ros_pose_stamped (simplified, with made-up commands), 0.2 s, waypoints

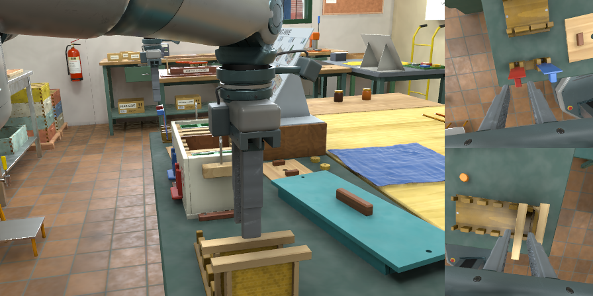R 451 -471 140, 0 0 -100, -16 -99 0, 32. L 537 532 145, 0 0 -100, -16 -99 0, 36. Base. Camera 253 -933 393, 32 90 -29, 94 -35 -3
right_pose: {position: {x: 0.4506, y: -0.4709, z: 0.1397}, orientation: {x: -0.997, y: 0.082, z: 0.002, w: 0.001}}
right_gripper: {position: 0.0323}
left_pose: {position: {x: 0.5372, y: 0.5319, z: 0.1445}, orientation: {x: 0.997, y: -0.082, z: 0.003, w: 0.000}}
left_gripper: {position: 0.0357}
base: {forward: 0.0000, left: 0.0000, turn_left: 0.000}

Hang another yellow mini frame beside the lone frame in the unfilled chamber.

right_pose: {position: {x: 0.4509, y: -0.4706, z: 0.1211}, orientation: {x: -0.997, y: 0.078, z: -0.003, w: 0.000}}
left_pose: {position: {x: 0.5374, y: 0.5320, z: 0.1443}, orientation: {x: 0.997, y: -0.082, z: 0.002, w: 0.000}}
